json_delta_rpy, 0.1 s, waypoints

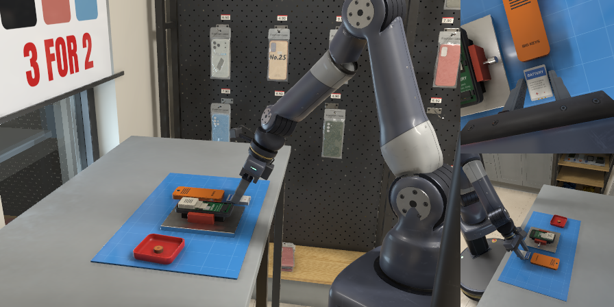R 510 62 23, 36 24 -90, 56 -83 0, 43. Camera -278 862 518, 68 -66 -32, -70 -72 0

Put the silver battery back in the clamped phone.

{"arm": {"position": {"x": 0.0, "y": 0.0, "z": 2.0}, "rotation": {"roll": 0.2, "pitch": -0.3, "yaw": -0.2}, "grip": 0.29}}
